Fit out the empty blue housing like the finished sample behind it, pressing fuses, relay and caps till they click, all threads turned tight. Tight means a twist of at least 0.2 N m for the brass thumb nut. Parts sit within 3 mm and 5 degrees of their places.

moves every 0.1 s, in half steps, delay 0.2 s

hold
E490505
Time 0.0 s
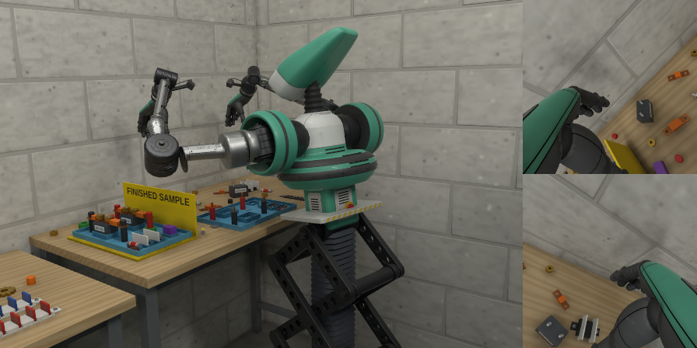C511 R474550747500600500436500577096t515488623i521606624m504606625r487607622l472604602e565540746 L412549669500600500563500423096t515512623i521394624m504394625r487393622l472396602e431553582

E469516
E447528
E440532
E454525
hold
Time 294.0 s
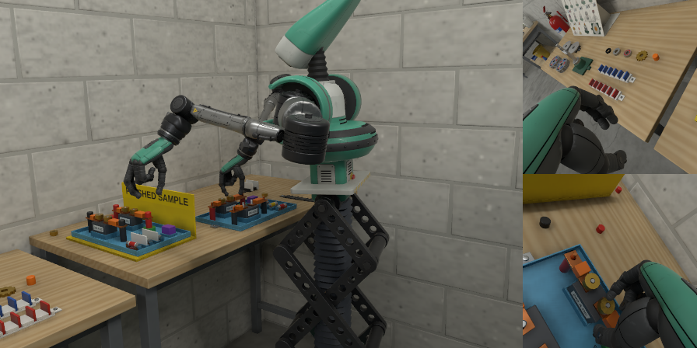C511 R473603675509600496408510539021t515521624i516571625m506544574r490540566l479539560e519516741 L429569545500600500592500538036t515479625i523428626m507428626r490460566l478461559e523535509

R506510500500624496500e439548441
R508504494500624496500i498501500e450554447
R510498494500580494500i497502501e475544471
R507494501500488496500
R503494507499416498500i499502500
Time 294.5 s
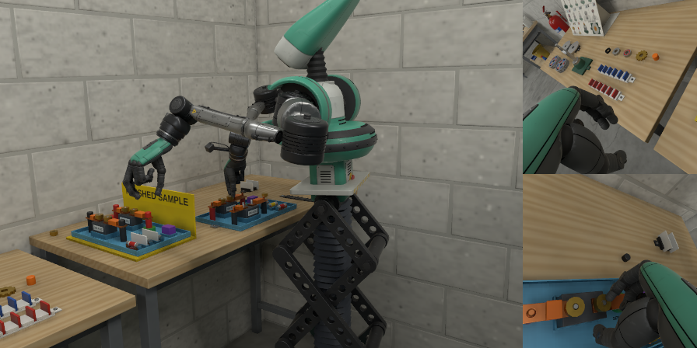C511 R473603674502599490481510598022t515521624i514572625m506544574r490540566l479539560e506527728 L429569545500600500592500538036t515479625i523428626m507428626r490460566l478461559e523535509

R501496508499386498500
R502498506500380500500i501499500
R502498504500380500500
R505500502500380500500
R508504503500380500500
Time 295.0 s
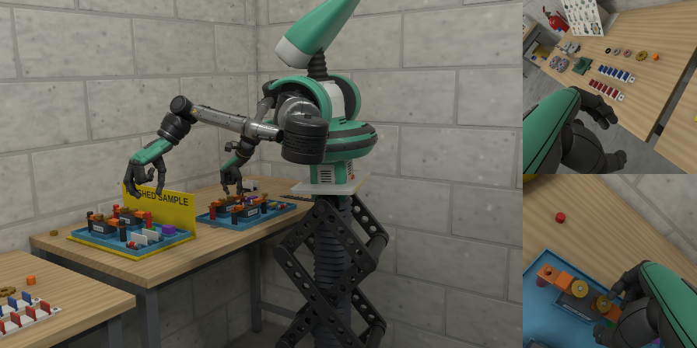C511 R474602675510599497406511533022t515521624i515573626m506544574r490540566l479539560e519518741 L429569545500600500592500538036t515479625i523428626m507428626r490460566l478461559e523535509

R506508504500424500500
R498512501498516501500e490508496
R495514498497590499500e440526464
R493514499499620498500e420538448
R496514502501624497500
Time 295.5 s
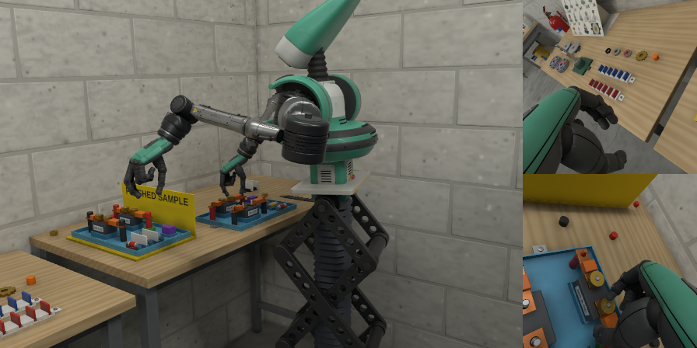C511 R474603675509600497405510529021t515521624i516570625m506544574r490540566l479539560e523517744 L429569545500600500592500538036t515479625i523428626m507428626r490460566l478461559e523535509

R503512503500624496500i498504500e428538436
R507508501500626496500i497507501e437536437
R507498495500624496500i497509501e443508435
R503492492501602497500i497509501e454480441
R501492493501556497500i498508501e475476465
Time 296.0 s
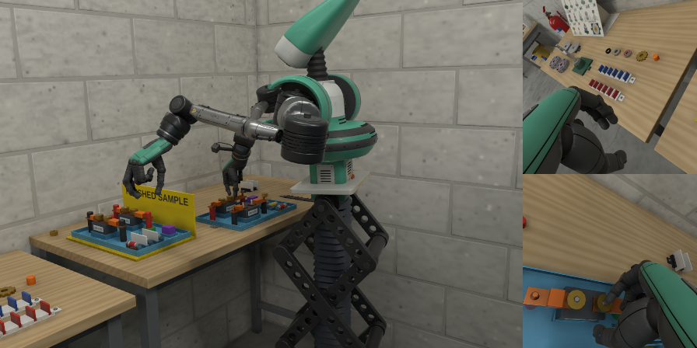C511 R473603674502599489481511598021t515521624i515571625m506544574r490540566l479539560e507524729 L429569545500600500592500538036t515479625i523428626m507428626r490460566l478461559e523535509

Ri500501500
Ri501498500
Ri501497500
hold
Rt500502500i500498500
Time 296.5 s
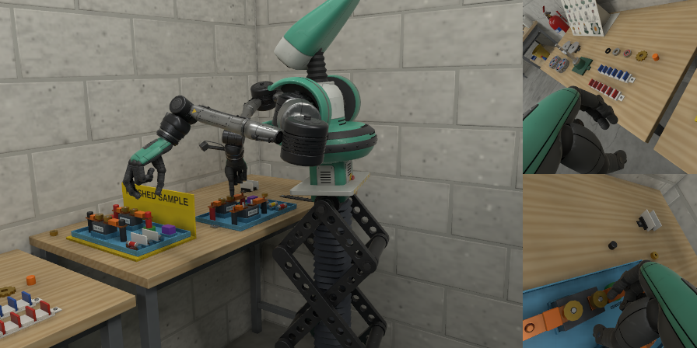C511 R473602673501599490496511599023t515521624i515574625m506544574r490540566l479539560e504521725 L429569545500600500592500538036t515479625i523428626m507428626r490460566l478461559e523535509

R498500501501494502500i500497500
R499500503503486501500t501507499i501493499m500500498r500500498l500500499
R499498503503476503500t500501500i500499500m500500501r500499500l501500500
R499498503503470503500t500499500i499500500m500500501
R497500503503466503500i499502500r500500501l500500501
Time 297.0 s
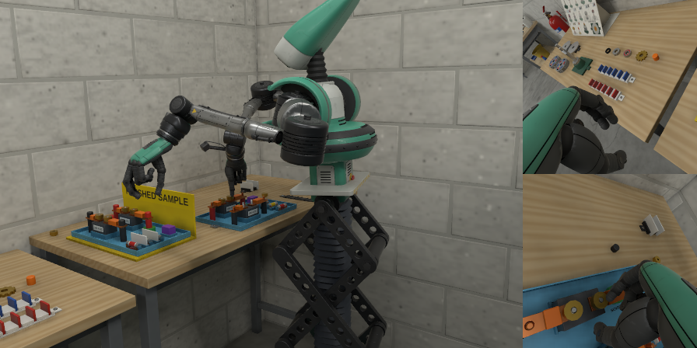C511 R473602674501600491483509598017t516525624i515570625m506543574r490540565l479539559e504520725 L429569545500600500592500538036t515479625i523428626m507428626r490460566l478461559e523535509

R498502505503464503500
R497500503503462503500
R500500504503462503500
R499500503503462503500
R497500503503462503500
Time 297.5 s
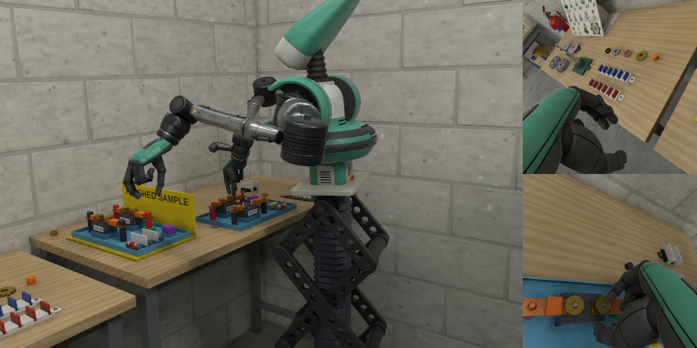C511 R472602675501600494454505589019t515523624i515571625m506543574r490540566l478539560e506516728 L429569545500600500592500538036t515479625i523428626m507428626r490460566l478461559e523535509

R498500505504462505500
R498500505504462505500
R500500504505462502500
R498498505503462503500
R497500503503462503500
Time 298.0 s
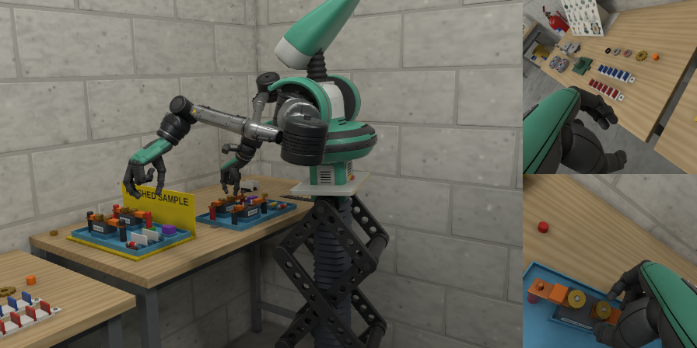C511 R472603676499600498426501568020t515523624i515571625m506544574r490540566l478539560e510513731 L429569545500600500592500538036t515479625i523428626m507428626r490460566l478461559e523535509

R497500503503462503500
R499500503503464503500
R500500504503466503500
R500502504503470503500
R501502502502476504500
